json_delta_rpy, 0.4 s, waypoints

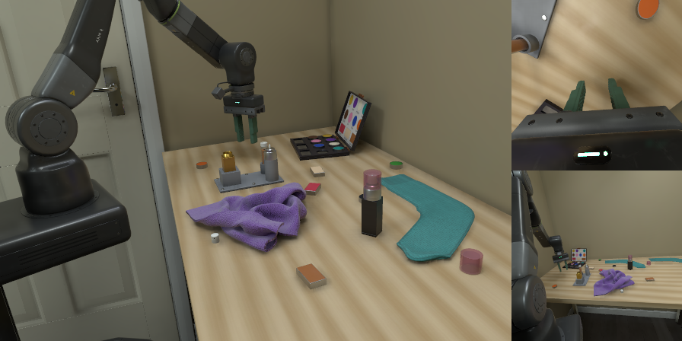R 566 -13 67, 1 -1 -100, -29 96 -1, 38. Base. Camera -64 -1005 391, 52 79 -34, 82 -57 -8

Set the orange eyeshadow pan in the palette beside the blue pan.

{"arm": {"position": {"x": -122.5, "y": 54.0, "z": -18.2}, "rotation": {"roll": -0.1, "pitch": 0.3, "yaw": 1.9}}, "base": {"forward": 0.1, "left": 0.1, "turn_left": 0.0}}
